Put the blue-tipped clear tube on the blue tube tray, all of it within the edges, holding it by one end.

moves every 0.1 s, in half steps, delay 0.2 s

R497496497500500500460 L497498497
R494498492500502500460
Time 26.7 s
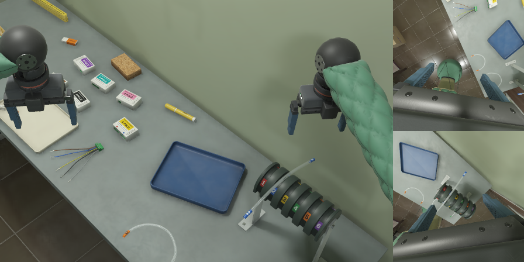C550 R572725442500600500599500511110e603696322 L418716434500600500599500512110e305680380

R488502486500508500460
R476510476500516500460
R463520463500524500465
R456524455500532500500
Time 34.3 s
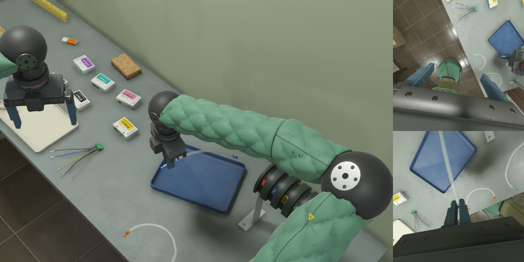C550 R483779453501600500549499413007e569679371 L418716435500600500599500512110e306680380

R490514505500502500500
R494506500
R496500499
hold
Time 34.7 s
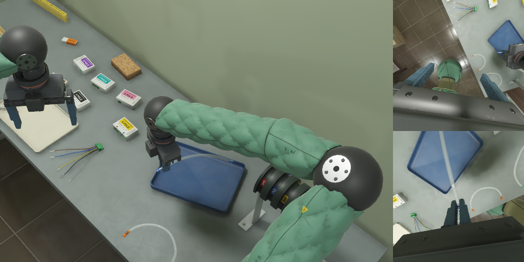C550 R481783455501600500548499412007e567681375 L418716434500600500599500512110e305680380

hold
hold
hold
R499508497
R499524497
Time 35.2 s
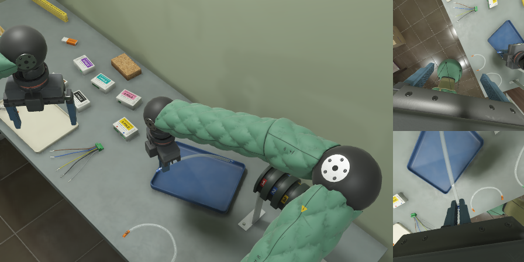C550 R481784455500600500548500412007e567681375 L418716434500600500599500512110e306680380

R500548500502500501500
R501564504
R499568516
R495564528
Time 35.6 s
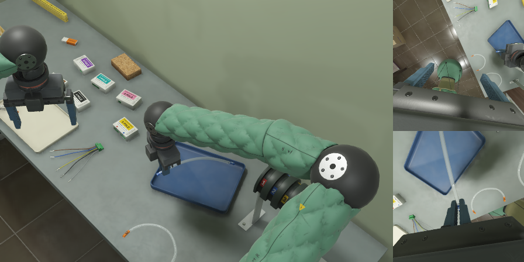C550 R481791455500600500548500412007e566683378 L418716434500600500599500512110e306680380

R492560539
R492558546
R491558548
R491556543
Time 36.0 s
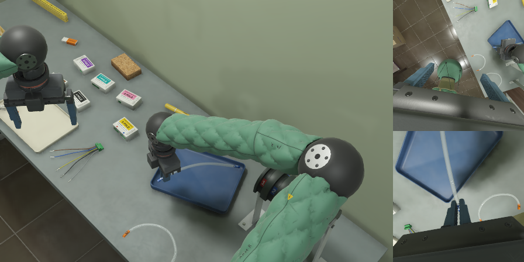C550 R480806463500600500548500412007e560689388 L418716435500600500599500512110e306680380

R490550531
R491542516e479538540
R489532503 L499496496
R487522494
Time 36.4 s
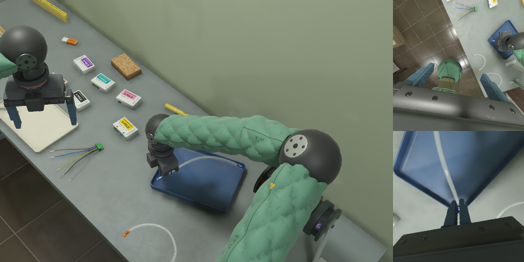C550 R478819471500600500548500412007e555695396 L418716435500600500599500512110e306680380

R488510492
R489502495
R493498496
hold
